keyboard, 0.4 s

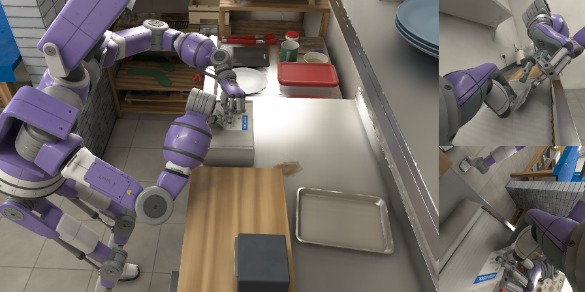R -18 787 967, 58 61 54, -81 39 43, 13, tips 13 16 125, 18 43 123, 6 45 63, -10 43 56. L 38 802 989, -4 80 -60, -46 52 72, 0, tips 21 -44 80, 17 -48 125, 6 -44 75, -10 -41 66. Base. Camera 885, 0 68 73, 100 0 0

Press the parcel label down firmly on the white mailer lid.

R> a1 f1 w1 j2 L> index -1 -2 -1
